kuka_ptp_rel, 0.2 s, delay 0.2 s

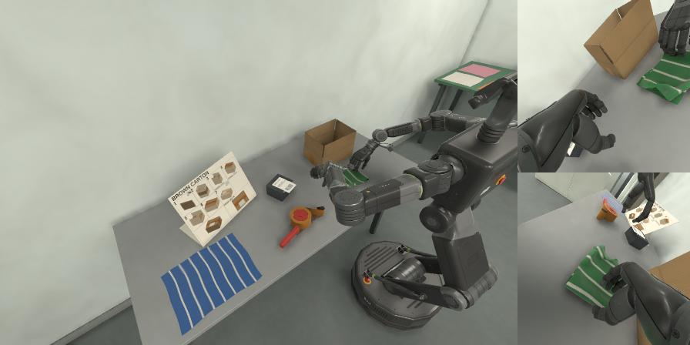R joints 68 25 -93 81 100 -41 -44, 452 15 841, 0 7 -100, 4 100 7, 40, tips 15 19 124, 21 74 125, 4 75 125, -13 75 122, -28 77 109. L joints 75 80 -94 116 57 -35 31, 436 331 932, 8 -3 -100, -94 34 -9, 44, tips 15 -18 124, 21 -77 125, 4 -76 125, -13 -77 121, -28 -79 109. Torso joints 349. Base. Camera -254 1032 1876, 67 -33 -67, -50 -86 -8

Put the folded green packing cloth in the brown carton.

R: PTP_REL {A1 -0.56, A2 -0.18, A3 0.02, A4 -0.52, A5 -0.24, A6 0.37, A7 -0.08}
R: GRIP(40.6)
